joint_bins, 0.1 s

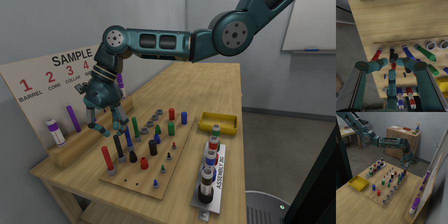R joints -19 39 57 25 -65 140, 599 224 132, 0 0 -100, -57 -82 0, 23, tips 0 -20 152, 17 10 153, -17 10 152. Torso joints 805. Base. Camera 289 520 406, 35 -79 -50, -93 -36 -6

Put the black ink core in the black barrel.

128 128 122 129 133 125 41 128 128 128 128 128 128 128 128 128 128 128 128 128
